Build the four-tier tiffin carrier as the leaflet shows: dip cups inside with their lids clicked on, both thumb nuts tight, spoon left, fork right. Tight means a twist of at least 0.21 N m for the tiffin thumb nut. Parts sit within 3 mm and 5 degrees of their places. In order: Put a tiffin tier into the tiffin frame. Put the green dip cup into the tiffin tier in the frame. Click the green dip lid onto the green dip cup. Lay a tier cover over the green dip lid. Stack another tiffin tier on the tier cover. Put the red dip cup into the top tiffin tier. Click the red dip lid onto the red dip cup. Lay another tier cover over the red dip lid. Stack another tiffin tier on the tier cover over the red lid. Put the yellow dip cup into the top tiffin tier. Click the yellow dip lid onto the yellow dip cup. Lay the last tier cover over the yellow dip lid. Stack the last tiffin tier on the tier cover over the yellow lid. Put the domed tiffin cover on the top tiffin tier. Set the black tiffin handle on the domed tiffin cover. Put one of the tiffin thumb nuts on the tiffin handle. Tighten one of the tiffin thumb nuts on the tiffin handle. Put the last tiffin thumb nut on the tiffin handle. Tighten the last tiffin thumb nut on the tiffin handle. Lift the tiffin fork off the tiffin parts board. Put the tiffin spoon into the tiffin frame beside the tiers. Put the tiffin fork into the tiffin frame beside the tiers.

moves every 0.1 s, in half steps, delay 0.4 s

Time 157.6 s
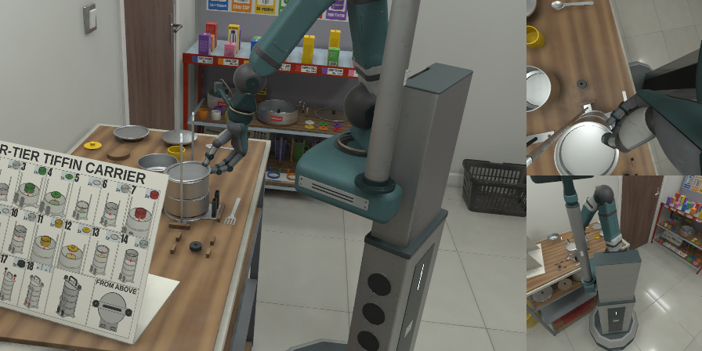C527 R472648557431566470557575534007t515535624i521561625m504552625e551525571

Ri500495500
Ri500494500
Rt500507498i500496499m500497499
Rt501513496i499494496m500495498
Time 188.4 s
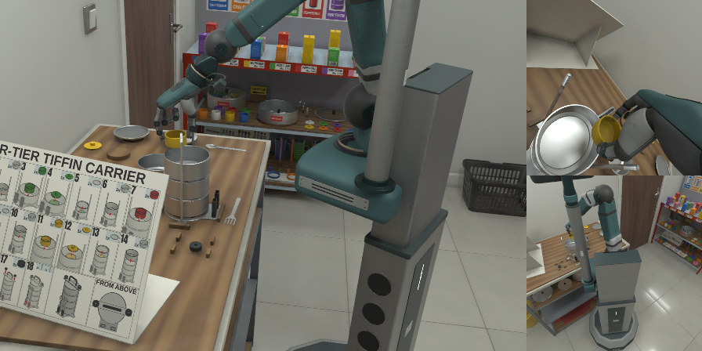C527 R452629558504600503401504486030t515516624i515577625m506545563e550525572

R501500496
hold
hold
hold
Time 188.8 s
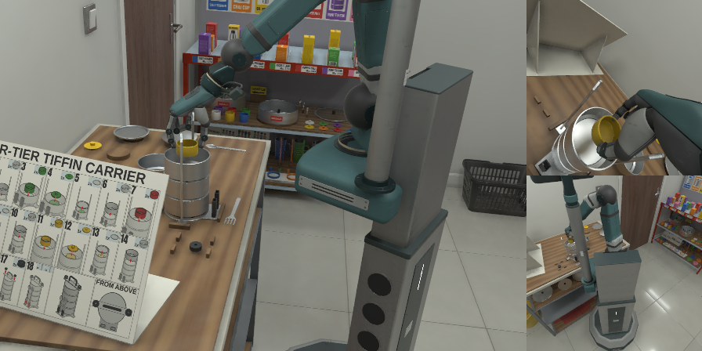C527 R459631552501600498401500486030t515516624i515577625m506545563e555525572

hold
R500520500
R500540500
R500550502
R500548502
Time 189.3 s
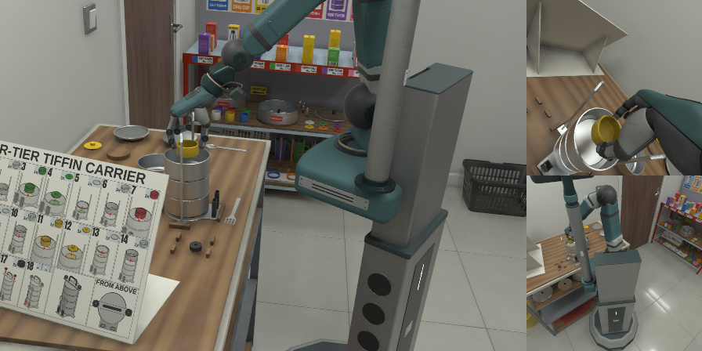C527 R459631551501600498401501486030t516516624i515577625m506545563e555525572

R502538500
R502528500t500508499
R502516500
hold
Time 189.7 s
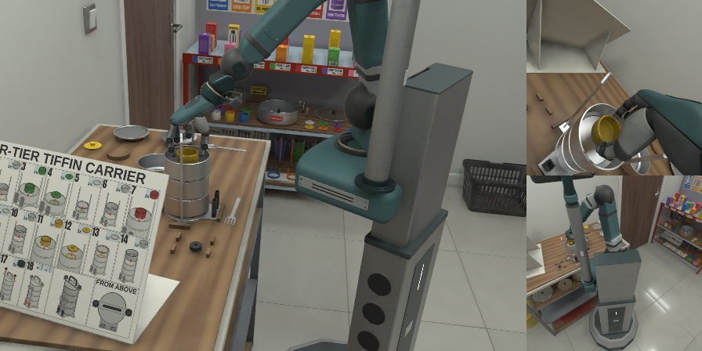C527 R459638551501600498401501486030t516516624i515577625m506545563e550525571

hold
R500502500
hold
hold
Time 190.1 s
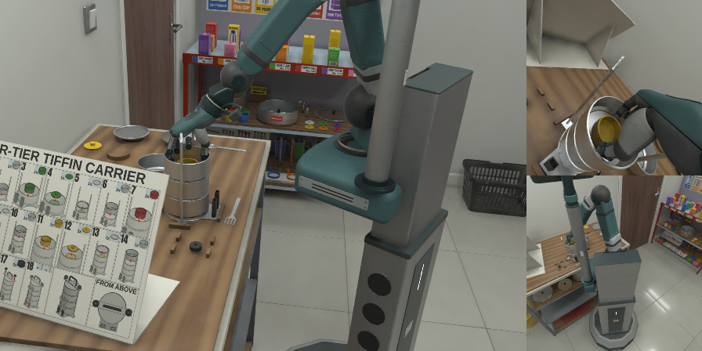C527 R459644551501600498401501486030t516515624i515577625m506545563e545527570

hold
Rt500504500i500496500
Rt501500500i500499500
Rt500498500i500502500
Rt500496500i500504500
Rt500496500i500505500
Rm500500501
Rt500498500m500499504
Rt500498500
R500494500
